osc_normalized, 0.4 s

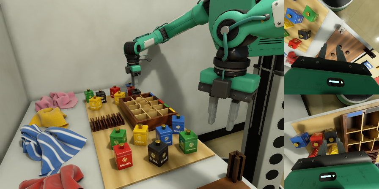R 512 -254 864, 0 0 -100, -26 97 0, 32. L 324 379 960, 4 -3 -100, -68 73 -5, 32. Base. Camera 527 753 1187, -5 -93 -35, -100 7 -6

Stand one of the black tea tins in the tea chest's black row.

[0.000, 0.000, 0.000, 0.000, 0.000, 0.000, 0.41, 0.024, -0.285, -0.088, -0.101, 0.035, -0.151, 0.42, 0.000, 0.000, 0.000]
